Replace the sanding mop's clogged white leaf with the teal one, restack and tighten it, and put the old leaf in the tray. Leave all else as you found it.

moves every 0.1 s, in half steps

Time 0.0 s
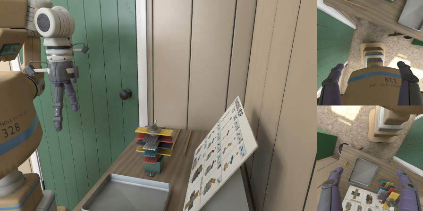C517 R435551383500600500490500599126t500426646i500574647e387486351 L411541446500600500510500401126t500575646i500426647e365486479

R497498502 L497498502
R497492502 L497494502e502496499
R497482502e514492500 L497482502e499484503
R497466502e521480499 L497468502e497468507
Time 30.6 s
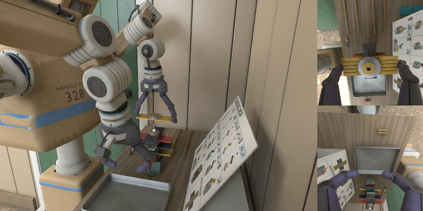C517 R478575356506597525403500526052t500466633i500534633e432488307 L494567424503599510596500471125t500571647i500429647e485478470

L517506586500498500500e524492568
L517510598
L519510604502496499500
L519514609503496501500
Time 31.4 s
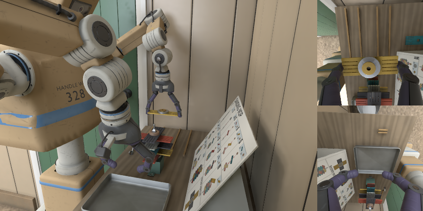C517 R479575357506597525403500526052t500466633i500534633e432488307 L503577463502600510597500474125t500571647i500429647e495482504

L502594529e533558500
L500598512
L498596504
L497588502
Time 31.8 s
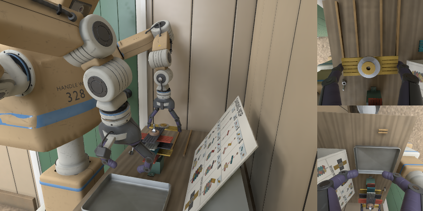C517 R479575357506597525403500526052t500466633i500534633e432488307 L503597466502599510597501474125t500571647i500429647e501495502

L497576502
L498558501
L497542499e512548497
L498532501e509542504
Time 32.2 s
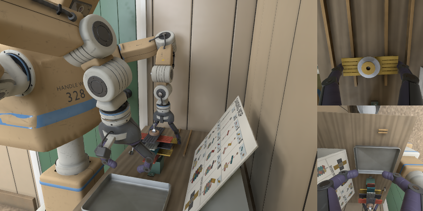C517 R479575357506597525403500526052t500466633i500534633e432488307 L503611466502599510597501474125t500571647i500429647e505506500

L497526502
L498514501
hold
hold
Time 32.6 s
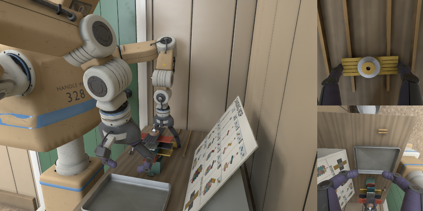C517 R478575357506597525403500526052t500466633i500534633e432488307 L503615467503599510597500474125t500571647i500429647e506510500

hold
Lt500491502i500513503
Lt500499500i500500501
Lt500502500i500498500
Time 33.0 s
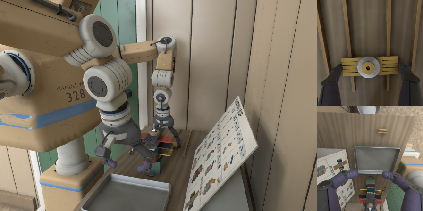C517 R479575357506597525403500526052t500466633i500534633e432488307 L503615466503599510597500474126t500572646i500427647e506510500

L497498502t500504499i500497499
Lt500510495i500492495
Lt500511494i500491494
Lt500506496i500493496
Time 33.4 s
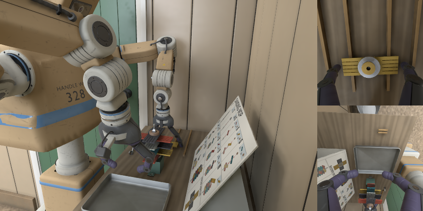C517 R479575357506597525403500526052t500466633i500534633e432488307 L503615467503599510597500474126t500583641i500420642e506510500

L498498501t500501499i500497499
hold
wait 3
L498486501
L498468501
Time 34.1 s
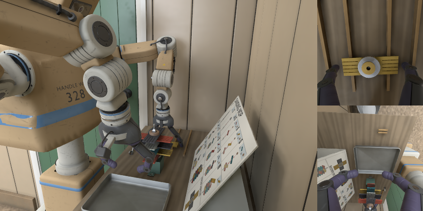C517 R479575357506597525403500526052t500466633i500534633e432488307 L503614466502599510597500474126t500583641i500418642e505509500

L497444499500498500500
L498422497
L496412483500500500500
L492414465500502500500
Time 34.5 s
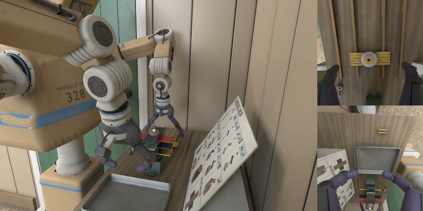C517 R478575357506597525403500526052t500466633i500534633e432488307 L503600465503600510597500475126t500583641i500418642e503499502

L489422445498504501500
L488428432494506502500e480454461
L486438421492506503500e482462452
L483450414e482472438
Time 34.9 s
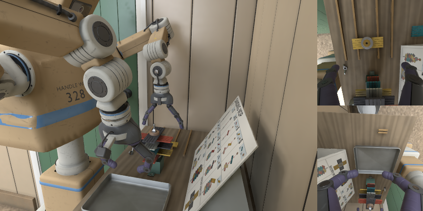C517 R479575357506597525403500526052t500466633i500534633e432488307 L501585451503600506596499471126t500583641i500418642e499490495

L480470409497502502500
L478488402
L478504410
L479512419
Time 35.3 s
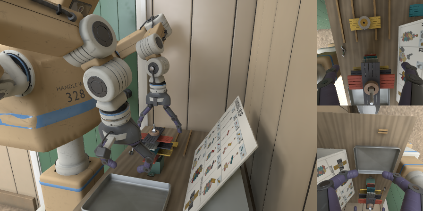C517 R479575356506597525403500526052t500466633i500534633e432488307 L497582432501600506596500470126t500583641i500418642e495489478

L480514439
L485512455
L492508472
L495504489
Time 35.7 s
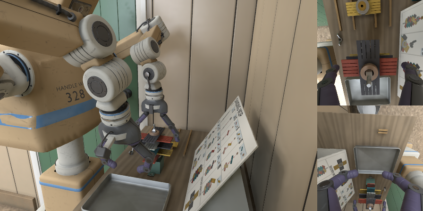C517 R478575356506597525403500526052t500466633i500534633e432488307 L494585421501600505596500471126t500583641i500418642e493492467

hold
hold
hold
hold
hold
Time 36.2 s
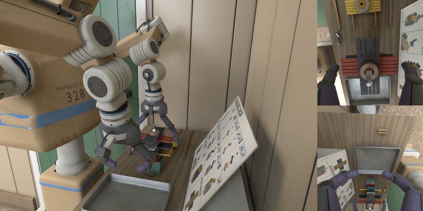C517 R478575356506597525403500526052t500466633i500534633e432488307 L494585420502600505596500470126t500583641i500418642e493493467

L495496503
hold
hold
hold
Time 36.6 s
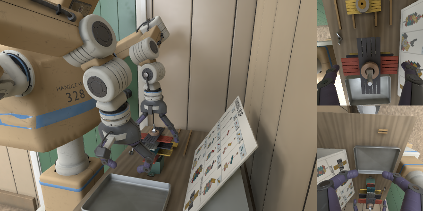C517 R478575356506597525403500526052t500466633i500534633e432488307 L493585420502600505596500470126t500583641i500418642e492493467

Lt500488505i500512505
Lt500495503i500507503
Lt500497502i500504502
Lt500495501i500505501
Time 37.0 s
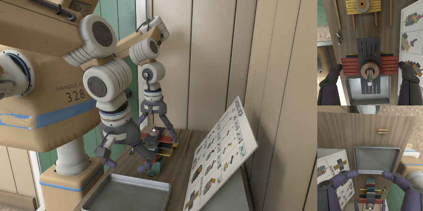C517 R478575356506597525403500526052t500466633i500534633e432488307 L493585420502600505596500470126t500576645i500425645e493493467

Lt500498501i500513504
Lt500499501i500504501
Lt500497501i500504501
Lt500490503i500507502
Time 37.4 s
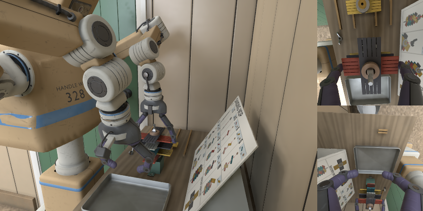C517 R478575356506597525403500526052t500466633i500534633e432488307 L493585420502600505596500470126t500573646i500429646e492493467

Lt500487504i500515504
Li500517504
Lt500491502i500515504
Lt500493502i500514504
Li500512504
Lt500494502i500510503
Lt500495502i500509503
L498488504i500510503
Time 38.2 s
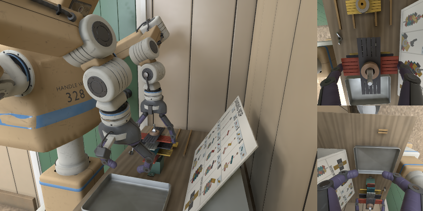C517 R478575356506597525403500526052t500466633i500534633e432488307 L493585420502600505596500470126t500572646i500429646e492493467

L498466504t500493502i500511503
L499444503t500492502i500512503
L498430501t500491503i500514504
L498430504
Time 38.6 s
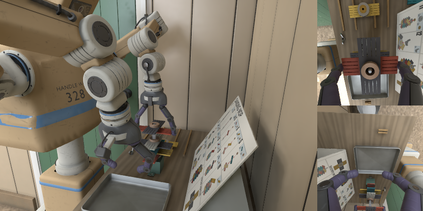C517 R478575357506597525403500526052t500466633i500534633e432488307 L493576421502600505596500470126t500572646i500429647e490487469

L496436509t500492502i500513503e478458509
L495454522t500491502i500514503e480458517
L491478539t500490503i500515504e493470530
L486498563t500491503i500514504e512486552
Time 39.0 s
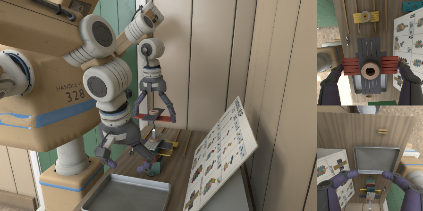C517 R478575356506597525403500526052t500466633i500534633e432488307 L493567423502600505596499470126t500572646i500430647e487479474

L483508585500496500500t500492502i500512503e523498570
L479514601t500493502i500511503e525502584
L476520608501494502500t500492502i500512503e522506588
L476532603i500511503
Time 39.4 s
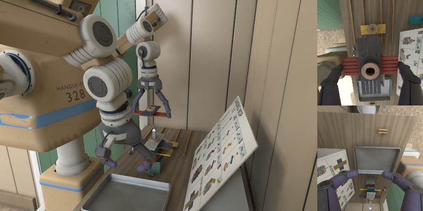C517 R479575357506597525403500526052t500466633i500534633e432488307 L489570443502600504596499473126t500572646i500430647e492478491

L475550592501496502500t500493503
L477572572
L480588546t500493502i500510502
L481600526t500491502i500513503
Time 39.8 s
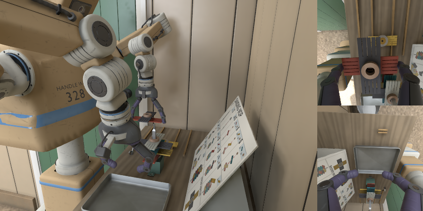C517 R478575357506597525403500526052t500466633i500534633e432488307 L485584458501600505597500475126t500572646i500430647e498487499

L483598513t500488503i500517504
L485592507t500490503i500515504
L490582504t500492503i500513504
L494570502t500493502i500511503
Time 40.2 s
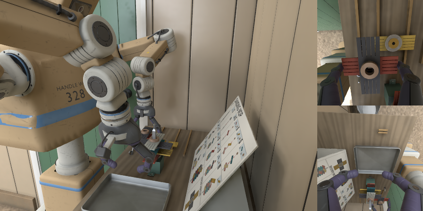C517 R479575357506597525403500526052t500466633i500534633e432488307 L482604459501600505597501475126t500572646i500430647e504503493

L497550502t500494502i500510503
L497536502t500492502i500512503
L497530502
L498522501
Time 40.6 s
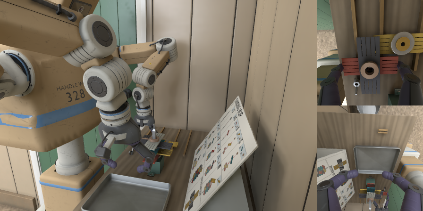C517 R478575357506597525403500526052t500466633i500534633e432488307 L482613460501600505597500475126t500572646i500430647e506512491

Li500511503
hold
Lt500493502i500510503
Lt500494502
Lt500497501i500505501
Lt500499500i500501500
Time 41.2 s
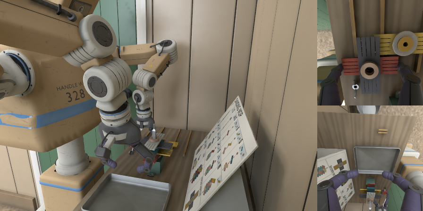C517 R479575357506597525403500526052t500466633i500534633e432488307 L482614459501600505597500475126t500572646i500429646e506513491

Lt500502500i500498500
Lt500504499i500496500
Lt500507497i500493498
hold
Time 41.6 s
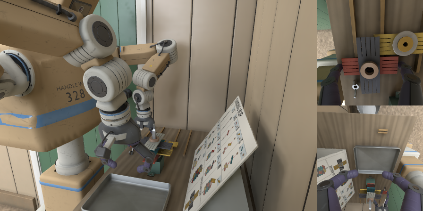C517 R478575357506597525403500526052t500466633i500534633e432488307 L482614459501600505597500475126t500577645i500424646e506513491

Lt500503499
Li500499499
hold
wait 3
L498490501
